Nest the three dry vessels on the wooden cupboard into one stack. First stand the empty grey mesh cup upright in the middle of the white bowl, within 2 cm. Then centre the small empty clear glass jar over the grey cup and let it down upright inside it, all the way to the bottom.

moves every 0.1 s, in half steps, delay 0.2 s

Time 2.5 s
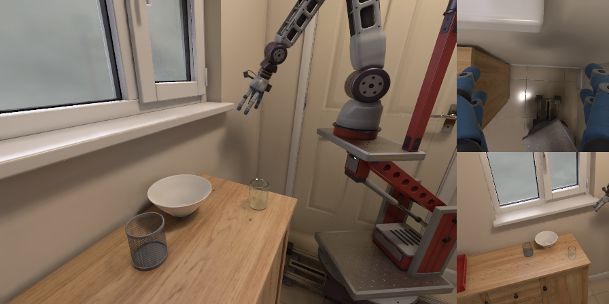C522 R525539497461590520542498591126t518426647i518574647m482574647r482426647e607410469

hold
R495500482500496500500t500504500i500496500m500496500r500504500
R489502455500488498500t500507500i500493500m500493500r500507500
R482504425500480498500t500510500i500491500m500491500r500509500
R477506405500474498500t500504501i500495501m500495501r500505501
R472508395500472498500t500514503i500477504m500477504r500523504
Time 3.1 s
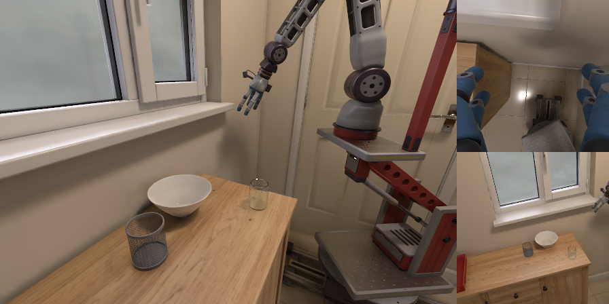C522 R522539487461590516533497594114t518435647i518565647m482565647r482435647e606410467

R470510392500470496500t500498499i500499499m500499499r500501499
R466512392500470496500t500499498i500502498m500502498r500498498
R466514394500472496500t500498499i500501499m500501499r500499499
R462514396500474498500t500517501i500477500m500477500r500523500
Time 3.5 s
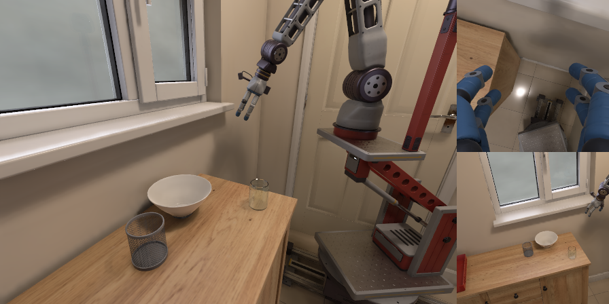C522 R516541467460591510515496599106t518437647i518559648m482559648r482441648e601411461

R462514396500474498500t500501500i500503499m500503499r500497499
R458516396498474498500
R456518396498474498500i500514498m500514498
R454520398498476498500t500497499
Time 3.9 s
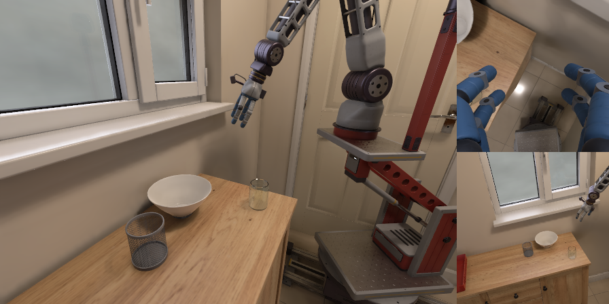C522 R508544445461592503496495600099t518441647i518557648m482557648r482443648e593414454

R454520400498478500500
R452520403496478502500
R450522403494478506500
R450522403492480508500
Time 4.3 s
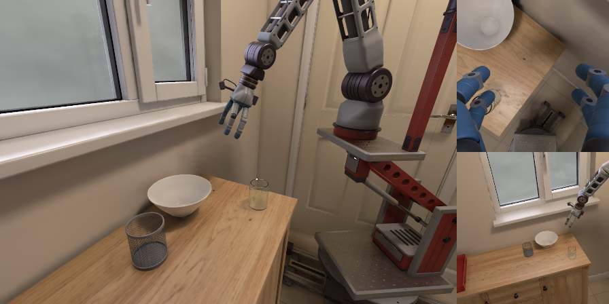C522 R499548424462592495480496598107t518439647i518562646m482562646r482438647e583420446

R450522403493480510500
R450522403493482510500
R450524403493482510500
R450526403493482512500
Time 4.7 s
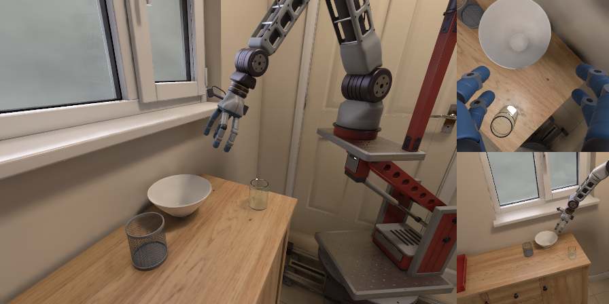C522 R487553401457589485465499594107t518438647i518562646m482562646r482438647e574427437

R451526405493484512500
R453528405493486512500
R452530403493486514500
R455534404493488514500
